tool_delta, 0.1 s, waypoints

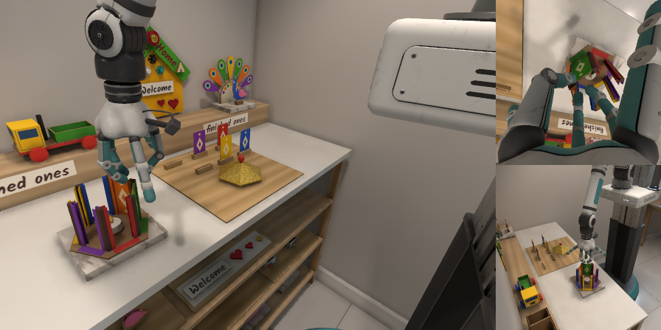R -215 280 474, -4 100 -1, -96 -4 -28, 24, tips 0 -20 146, 112 -36 130, 12 17 147, -12 16 147, -112 -36 130. Base. Camera 435, 3 46 89, 100 -6 0

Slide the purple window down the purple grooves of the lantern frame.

R464483479501500514500t500500500i500500500m500500500r500500500l499499500 B500500500
